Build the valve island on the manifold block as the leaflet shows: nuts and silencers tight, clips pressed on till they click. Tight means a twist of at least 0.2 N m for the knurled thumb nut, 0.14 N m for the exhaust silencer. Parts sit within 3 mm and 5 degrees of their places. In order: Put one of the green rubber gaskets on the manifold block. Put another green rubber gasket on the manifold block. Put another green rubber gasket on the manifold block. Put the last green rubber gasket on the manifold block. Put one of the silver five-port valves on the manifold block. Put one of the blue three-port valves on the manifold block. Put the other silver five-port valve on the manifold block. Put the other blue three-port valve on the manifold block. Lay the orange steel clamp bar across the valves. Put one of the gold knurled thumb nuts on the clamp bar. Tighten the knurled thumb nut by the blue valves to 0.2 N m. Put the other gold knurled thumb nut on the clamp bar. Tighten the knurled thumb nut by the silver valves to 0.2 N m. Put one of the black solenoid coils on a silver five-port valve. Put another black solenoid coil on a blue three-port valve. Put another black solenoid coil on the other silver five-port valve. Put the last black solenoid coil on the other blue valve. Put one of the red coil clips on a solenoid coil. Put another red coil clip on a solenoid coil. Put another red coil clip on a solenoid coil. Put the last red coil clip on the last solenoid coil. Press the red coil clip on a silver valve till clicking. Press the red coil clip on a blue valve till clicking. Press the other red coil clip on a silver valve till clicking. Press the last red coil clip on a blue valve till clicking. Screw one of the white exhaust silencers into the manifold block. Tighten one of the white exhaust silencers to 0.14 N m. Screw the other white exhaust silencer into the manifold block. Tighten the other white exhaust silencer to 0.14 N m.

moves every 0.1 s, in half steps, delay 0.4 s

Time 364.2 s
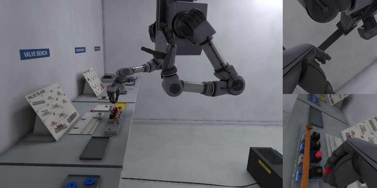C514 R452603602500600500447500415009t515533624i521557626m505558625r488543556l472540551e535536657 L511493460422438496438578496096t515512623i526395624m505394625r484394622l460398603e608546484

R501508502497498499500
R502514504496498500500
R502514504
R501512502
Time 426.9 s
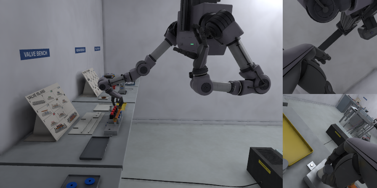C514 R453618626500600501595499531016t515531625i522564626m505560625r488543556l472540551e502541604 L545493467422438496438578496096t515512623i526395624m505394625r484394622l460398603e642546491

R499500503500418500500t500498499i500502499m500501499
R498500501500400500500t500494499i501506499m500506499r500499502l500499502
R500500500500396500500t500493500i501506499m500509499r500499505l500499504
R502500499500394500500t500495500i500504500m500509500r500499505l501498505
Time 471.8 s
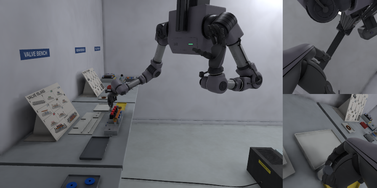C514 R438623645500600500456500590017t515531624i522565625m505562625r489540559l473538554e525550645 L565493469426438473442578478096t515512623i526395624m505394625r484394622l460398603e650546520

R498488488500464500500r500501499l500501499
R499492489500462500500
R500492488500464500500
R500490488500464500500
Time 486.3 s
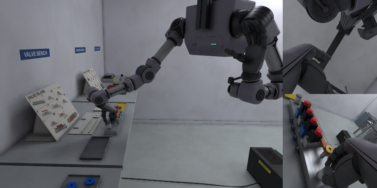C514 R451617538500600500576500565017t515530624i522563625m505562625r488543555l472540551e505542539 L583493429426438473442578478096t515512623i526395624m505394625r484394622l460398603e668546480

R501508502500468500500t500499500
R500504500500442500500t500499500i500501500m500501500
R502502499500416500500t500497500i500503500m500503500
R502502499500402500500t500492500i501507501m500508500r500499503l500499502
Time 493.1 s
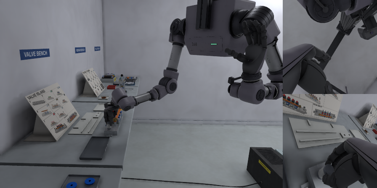C514 R451619538500600499450500586016t514531624i522564625m505560625r488543556l472540551e541561551 L583493429426438473442578478096t515512623i526395624m505394625r484394622l460398603e668546480

R496496500502602499500
R496496502502584499500
R496496502500564500500
R496496502500536500500t505516495
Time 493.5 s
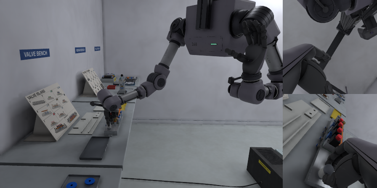C514 R451619538499600500527501596016t514531624i522564625m505560625r488543556l472540551e522552541 L583493429426438473442578478096t515512623i526395624m505394625r484394622l460398603e668546480

hold
R497496504
hold
hold
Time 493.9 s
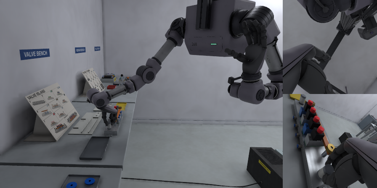C514 R451618538499600500574500567016t514531624i522564625m505560625r488543556l472540551e506542538 L583493429426438473442578478096t515512623i526395624m505394625r484394622l460398603e668546480

Rt503512497i499493499m500496499
Rt501504499i500498499m500499499
R497496504500498500500t500499500i500501500m500501500
R497498504500492500500
R497498504500468500500i500501500m500501500
R496498502500440500500t501500500i500501500m500501500
R498500501500418500500t500498500i500503500m500502500
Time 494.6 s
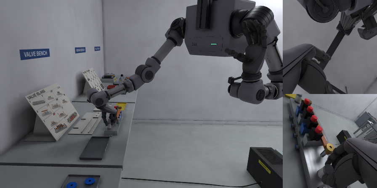C514 R451618538500600500575500566017t515531624i522564625m505560625r488543556l472540551e505541538 L583493429426438473442578478096t515512623i526395624m505394625r484394622l460398603e668546480

R498500501501404502500t500493499i501507500m500509499r500499503l500499502
R500500500501396502500t500492499m500510499r500498506l500499504
R502502499501396502500t500495500i500503500r500497507l500499504
R502502499501396502500t500499500m500502500r500498506l500499505
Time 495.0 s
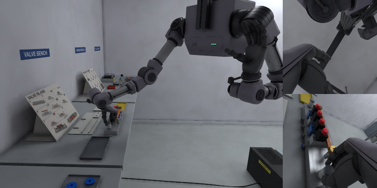C514 R451618538500600500557500582021t515529625i522566625m505562626r488543556l472540551e510545538 L583493429426438473442578478096t515512623i526395624m505394625r484394622l460398603e668546480

R502502499500396500500i500499500r500499504l500499504
R502502499500394500500r500500503l500499504
R500500500499396503500
R500500500498396501500
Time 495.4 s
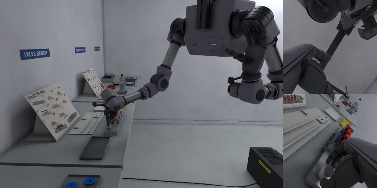C514 R450618538500600500484500599036t516522624i523572625m505572625r489541561l473539555e529556544 L583493429427438473442578478096t515512623i526395624m505394625r484394622l460398603e668546480

R501500502498394501500
R500500500498396501500
R500502500497396499500
R498500501497396499500
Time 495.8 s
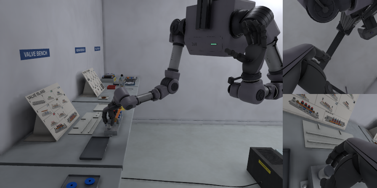C514 R451618538501600501419500558034t516522624i523571625m505572625r489540565l473538559e545562556 L583493429426438473442578478096t515512623i526395624m505394625r484394622l460398603e668546480

R498500501497396499500
R499500498496396497500
R497498499496394497500
R497498499496394497500
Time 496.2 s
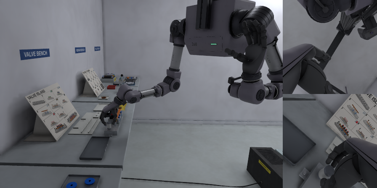C514 R451618538500600502402501482034t516522624i523571625m505572625r489540566l473538560e549561574 L583493429426438473442578478096t515512623i526395624m505394625r484394622l460398603e668546480

R499498498496394497500
R499498498498396496500
R497498499498398496500
R499496498498396496500
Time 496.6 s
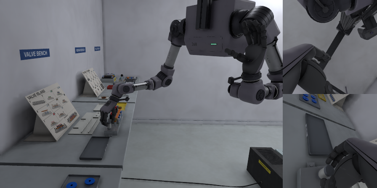C514 R451618539499600502444502417034t516522624i523571625m505572625r489540566l473538560e537556589 L583493429426438473442578478096t515512623i526395624m505394625r484394622l460398603e668546480

R501496497500396496500
R501498497502396495500
R500498496503396496500
R500496496501394497500
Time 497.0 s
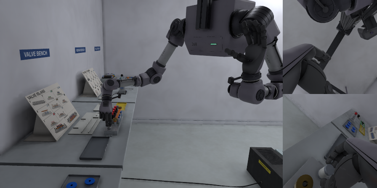C514 R451619539498600501521502402034t516522624i523571625m505572625r489540566l473538560e518550583 L583493429426438473442578478096t515512623i526395624m505394625r484394622l460398603e668546480

R503496496503400496500
R503496496504416498500
R503498496504434498500
R502498499504466498500
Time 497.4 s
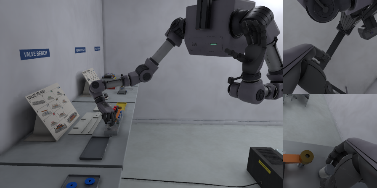C514 R450619539498600500585501447034t516522624i523571625m505572625r489540566l473538560e502543560 L583493429427438473442578478096t515512623i526395624m505394625r484394622l460398603e668546481

hold
hold
hold
hold
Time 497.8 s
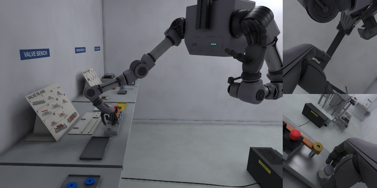C514 R451618538499600499600501508034t516522624i523571625m505572625r489540566l473538560e496535543 L583493429427438473442578478096t515512623i526395624m505394625r484394622l460398603e668546480

hold
Rt499502500i500498500m500497500
Rt499504500i500496500m500496500
hold
R500502500t500503500i500496500m500496500
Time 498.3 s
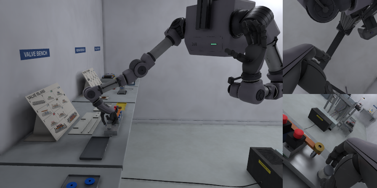C514 R451618538500600500599500513034t516522624i523571625m505572625r489540566l473538560e496534542 L583493429426438473442578478096t515512623i526395624m505394625r484394622l460398603e668546480

R500502500500504500500t500503500i500496500m500496500
R500500500500510500500i500496500m500496500
R501500502500532500500t500503500i500496500m500496500
R501500502500558500500t500503500i500501500m500496500
R501500502498580501500t500503500m500496500
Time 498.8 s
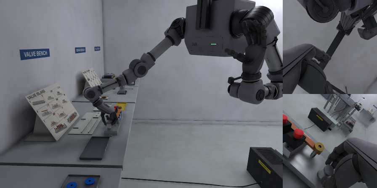C514 R451618538500600500599500513026t515526624i522567625m505567625r489540566l473538560e495533542 L583493429426438473442578478096t515512623i526395624m505394625r484394622l460398603e668546480

R498500501498598501500t501499500i500499500m500501500
R501500502497604499500t501505499i500495499m500498499l500500499
R501500502497604499500t502511497i499493498m500496498r500500497l500500497
R501500502497606499500t502515496i499491498m500493498
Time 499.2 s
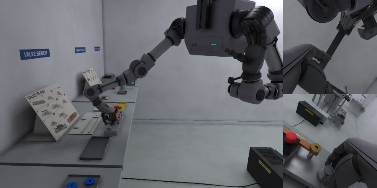C514 R451618538500600501599500488020t514528624i522564625m505563625r489540566l473538560e496536547 L583493429426438473442578478096t515512623i526395624m505394625r484394622l460398603e668546480

R501500502498606501500m500494498r500500497
R503500501498606501500t502514496m500494498r500500497l500500498
R502500499496608502500l500500498
R502500499496606502500t503514496r500500497l500500498
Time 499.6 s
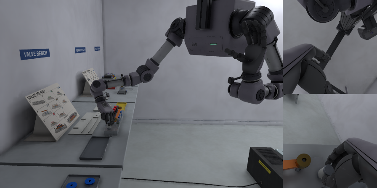C514 R451618538500600501564501423018t514530624i522564625m505562625r489540565l473538559e507546569 L583493429426438473442578478096t515512623i526395624m505394625r484394622l460398603e668546480

R502500499499606503500r500501497l500500498
R502500499499606503500
R502500499499606503500r500501497l500501498
R501498497499606503500
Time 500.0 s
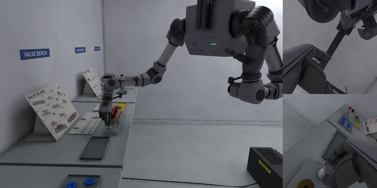C514 R451618538501600501489501401017t514530624i522563625m505561625r489540561l473538556e524552588 L583493429426438473442578478096t515512623i526395624m505394625r484394622l460398603e668546480

R501498497501604502500
R501500497501604502500r500501499l500501498
R500500496503606501500
R498498496503606501500
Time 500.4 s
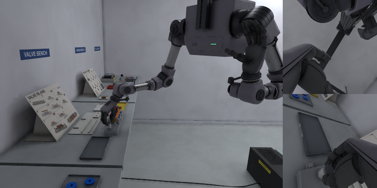C514 R451618539501600500421501439017t514530624i522563625m505561625r488541558l473538553e542558586 L583493429426438473442578478096t515512623i526395624m505394625r484394622l460398603e668546480

R498498496503608501500
R498498496503604501500
R498498496503604501500
R498498496503606501500
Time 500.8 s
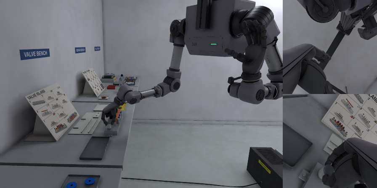C514 R451618539501600499401501513017t514530624i522563625m505561625r488542556l472539551e549562569 L583493429427438473442578478096t515512623i526395624m505394625r484394622l460398603e668546480

R496498497502604499500
R497498499502606499500
R497498499502606499500
R497498499501604497500
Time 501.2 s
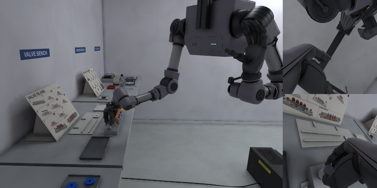C514 R451618538500600499441501581017t514530624i522563625m505561625r488542556l472539551e541561551 L583493429427438473442578478096t515512623i526395624m505394625r484394622l460398603e668546480

R497496499499600498500
R497496499500588500500
R498496501501564497500
R498496501501536497500
